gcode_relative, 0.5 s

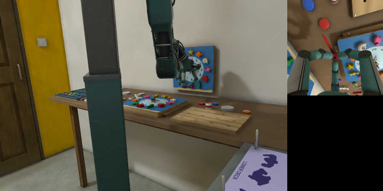R 297 383 95, 1 1 -100, -100 3 -1, 16, tips 0 -16 136, 13 8 136, -15 9 136. Base. Camera -71 -733 325, 11 97 -22, 99 -13 -6

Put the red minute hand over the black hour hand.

G91 G1 X-67.6 Y-34.7 Z0.7 A0.1 B0.2 C7.4 S1.1
